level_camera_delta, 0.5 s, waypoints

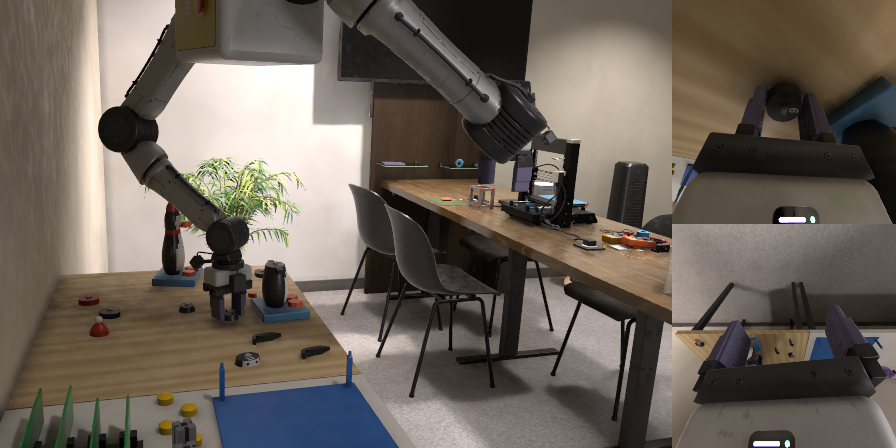R 358 187 1311, 0 100 0, 45 0 -89, 94. L -222 499 1321, 0 100 0, 73 0 68, 41. Base. Camera 1323, 1 22 98, 100 -4 0

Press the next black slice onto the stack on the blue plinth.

R500500500 L532381520500524500490 B500500500
